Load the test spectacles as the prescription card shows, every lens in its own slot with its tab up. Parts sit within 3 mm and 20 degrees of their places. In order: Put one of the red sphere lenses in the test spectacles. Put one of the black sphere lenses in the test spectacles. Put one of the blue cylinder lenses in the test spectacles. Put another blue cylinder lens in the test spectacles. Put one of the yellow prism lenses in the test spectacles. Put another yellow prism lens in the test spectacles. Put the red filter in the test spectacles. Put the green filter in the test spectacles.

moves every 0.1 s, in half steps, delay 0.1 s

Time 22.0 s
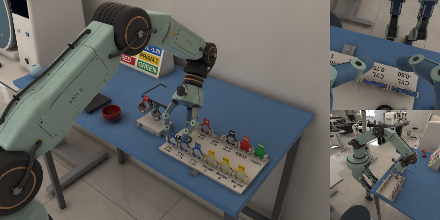C535 R506652443471575440437532571071t500475647i521512647m430541647e474564423

R507502512m499501499
R509502516m500500501
R509500516m500499501
Rm501497502
R503502503m500497502
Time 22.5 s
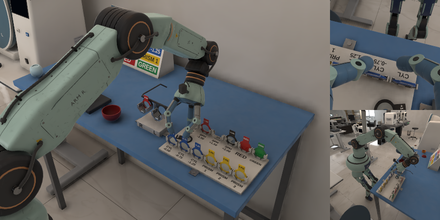C535 R508652446471575440437532571071t500475647i521512647m430541647e475567424

hold
Rm498500500
Rm496502498
Rm494505495
Rm495506495
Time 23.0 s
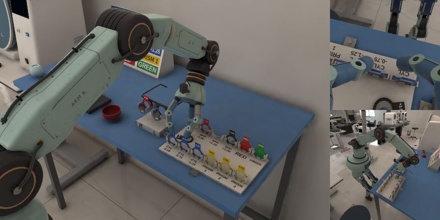C535 R508652446471575440437532571070t500475647i521512647m430539648e476567424

R499502503m495506495
R502502510m495506495
R505502517m496504497
R507502521m497502500
R505502517m504495504
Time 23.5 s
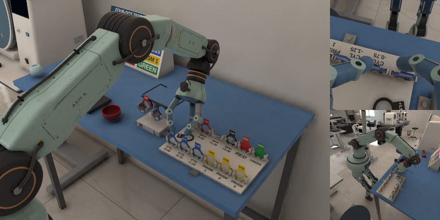C535 R509652449471575440437532571073t500475647i521512647m428544644e476571426

R502502510m504493505
Rm504491504
Rm502493503
Rm500498501
R500498500m498504498
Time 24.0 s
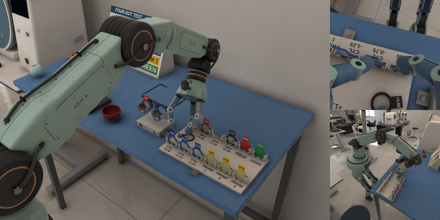C535 R510652451471575440437532571068t500475647i521512647m432535650e476572427

R500492500m497507496
R494490502
R485492511m498503498
R478496520
R475498524
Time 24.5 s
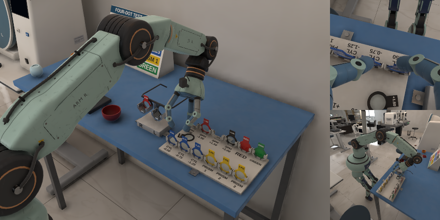C535 R507651453471575440437533570071t500475647i521512647m429541646e475572427

R478504519
R489510509
R497514503
R500512500
R500508500
